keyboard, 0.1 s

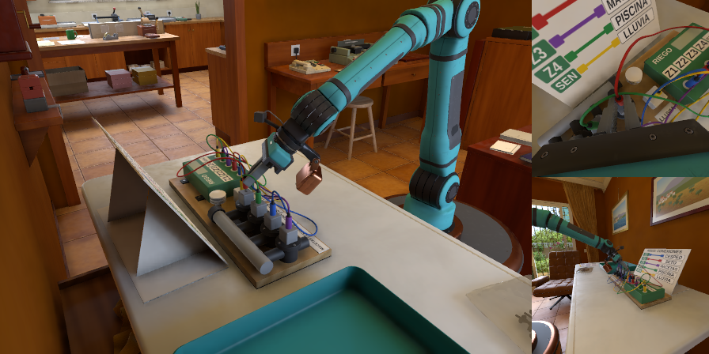R -45 424 820, -68 73 -1, -3 -1 100, 13. Camera 558, 0 46 89, 100 1 0

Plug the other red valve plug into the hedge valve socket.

> f3 x12
